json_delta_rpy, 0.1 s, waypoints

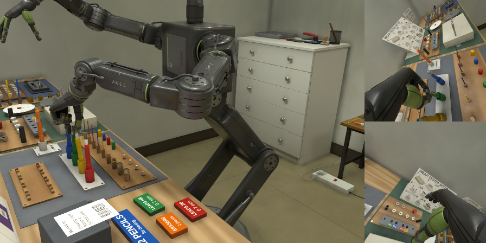R 606 -232 356, 0 0 -100, 100 0 0, 96, tips 15 -12 123, 21 106 124, 4 106 125, -13 107 122, -28 104 102. L 514 139 119, 1 0 -100, -62 79 -1, 3, tips 15 -33 125, 16 -58 126, 7 -44 69, -10 -41 62, -22 -40 55. Base. Camera 629 1128 505, -41 -84 -36, -90 44 0

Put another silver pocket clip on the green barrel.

{"right": {"position": {"x": -0.2, "y": 0.6, "z": 0.2}, "rotation": {"roll": 0.0, "pitch": -0.1, "yaw": 0.0}}, "left": {"position": {"x": 0.1, "y": -0.1, "z": 0.0}, "grip": 0.01, "thumb": {"thumb_x": 0.4, "thumb_y": -4.4, "thumb_z": -1.2}, "index": {"index_x": 0.5, "index_y": 4.7, "index_z": -1.4}, "middle": {"middle_x": -0.1, "middle_y": 0.1, "middle_z": -0.2}, "ring": {"ring_x": -0.1, "ring_y": -0.2, "ring_z": -0.1}, "little": {"little_x": 0.3, "little_y": 0.0, "little_z": -0.1}}, "base": {"forward": 0.0, "left": -0.1, "turn_left": 0.0}}
